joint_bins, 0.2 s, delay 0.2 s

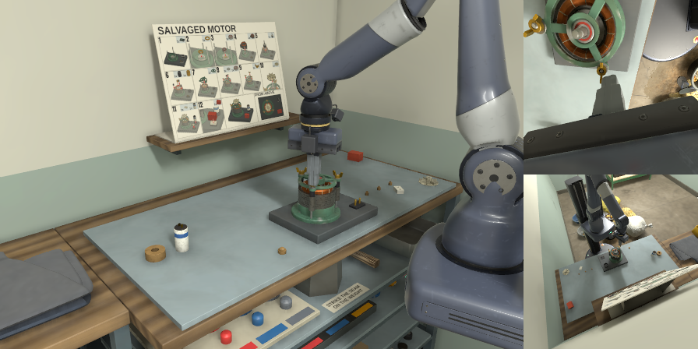R joints 2 22 104 -1 55 84, 421 -13 154, -1 -1 -100, -100 -8 1, 0. Torso joints 534. Base. Camera 60 850 514, 47 -81 -35, -87 -50 0

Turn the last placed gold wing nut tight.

135 132 123 128 129 79 0 128 128 128 128
